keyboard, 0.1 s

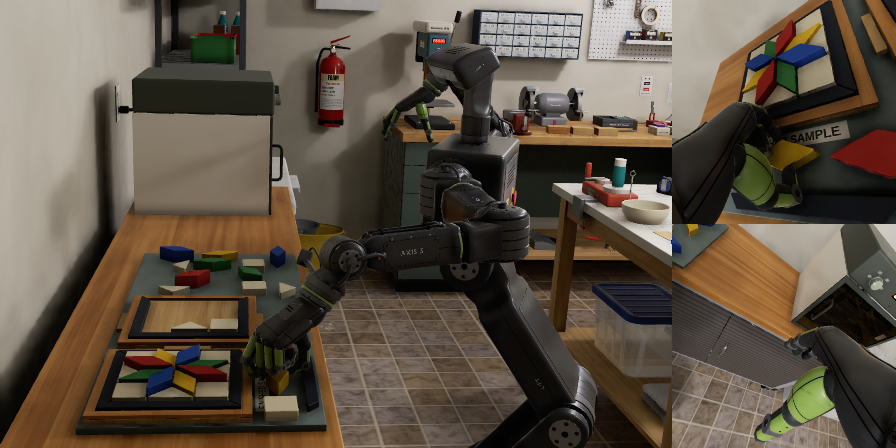R 209 354 2303, 1 100 0, -100 1 6, 96, tips 15 -12 123, 21 106 124, 4 106 125, -13 107 122, -28 104 102. L -72 593 1267, 0 100 0, 88 0 47, 22, tips 17 -22 107, 17 -73 108, 6 -44 74, -10 -40 66, -22 -39 60. Base. Camera 615, 1 25 97, 100 -4 0

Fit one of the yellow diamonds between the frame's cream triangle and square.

L> x19
